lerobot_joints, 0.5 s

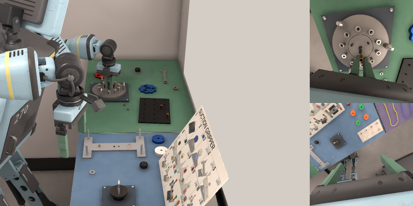R joints -1 135 35 96 132 -91 29, 436 -345 390, 0 0 -100, 0 -100 0, 110. L joints -38 56 58 116 73 -94 86, 220 588 55, 0 0 -100, 100 -2 0, 11. Torso joints 461. Base. Camera 833 -1208 1047, -18 85 -50, 97 23 4
{"right_j1.pos": -1.3, "right_j2.pos": 135.4, "right_j3.pos": 35.1, "right_j4.pos": 96.1, "right_j5.pos": 132.2, "right_j6.pos": -90.8, "right_j7.pos": 28.8, "right_grip.pos": 100, "left_j1.pos": -38.1, "left_j2.pos": 56.3, "left_j3.pos": 58.4, "left_j4.pos": 116.5, "left_j5.pos": 72.7, "left_j6.pos": -94.2, "left_j7.pos": 86.0, "left_grip.pos": 10, "t1.pos": 461.2, "forward.pos": 0.0, "left.pos": 0.0, "turn_left.pos": 0.0}

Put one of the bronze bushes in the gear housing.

{"right_j1.pos": -1.3, "right_j2.pos": 135.5, "right_j3.pos": 35.1, "right_j4.pos": 96.0, "right_j5.pos": 132.2, "right_j6.pos": -90.8, "right_j7.pos": 28.8, "right_grip.pos": 100, "left_j1.pos": -38.0, "left_j2.pos": 56.1, "left_j3.pos": 56.2, "left_j4.pos": 116.1, "left_j5.pos": 71.2, "left_j6.pos": -92.3, "left_j7.pos": 86.1, "left_grip.pos": 0, "t1.pos": 461.1, "forward.pos": -0.2, "left.pos": 0.2, "turn_left.pos": 0.0}
